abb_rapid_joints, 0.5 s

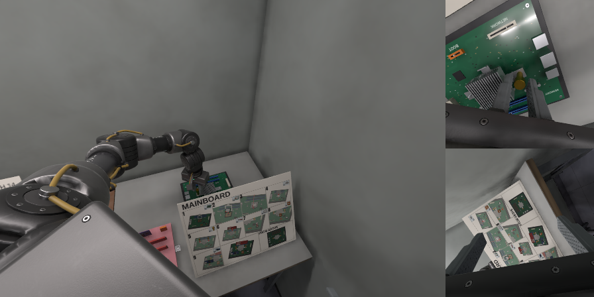R joints -23 34 -34 132 0 -34 -65, 327 -128 980, 67 53 -51, -51 -16 -84, 110. L joints 47 48 -66 72 -71 -22 119, 484 439 869, 0 0 -100, -26 97 0, 22. Torso joints 923. Base. Head 34 43. Camera 118 47 1624, 60 41 -69, 57 -82 0
T_ROB_R: MoveAbsJ [-23.1,34.1,-33.9,131.9,-0.3,-34.4,-64.9], vmax, fine, tool0;
T_ROB_R: g_MoveTo 110.0;
T_ROB_L: MoveAbsJ [46.9,48.0,-66.1,72.1,-70.9,-22.3,119.4], vmax, fine, tool0;
T_ROB_L: g_MoveTo 22.4;
Set_torso [923.0];
Set_base [0.0,0.0,0.0];
Set_head [34.5,43.5];

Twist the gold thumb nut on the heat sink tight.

T_ROB_L: MoveAbsJ [44.7,47.5,-61.4,71.7,-72.6,-24.5,139.5], vmax, fine, tool0;
T_ROB_L: g_MoveTo 0.4;
Set_base [0.1,0.0,0.0];
